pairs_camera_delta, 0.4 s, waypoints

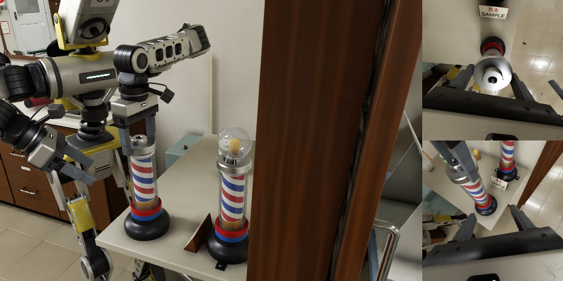R -278 67 721, 66 54 53, 37 38 -85, 76. L -179 8 800, 0 91 42, -50 36 -79, 79. Base. Camera 1399, 0 -91 -42

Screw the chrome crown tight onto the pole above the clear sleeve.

R: position x=+0 y=+0 z=+0 | L: position x=+1 y=+2 z=+1 rotation rx=-0.6 ry=+49.3 rz=+22.8 grip=-6 | base forward=+0 left=+0 turn_left=+0.0
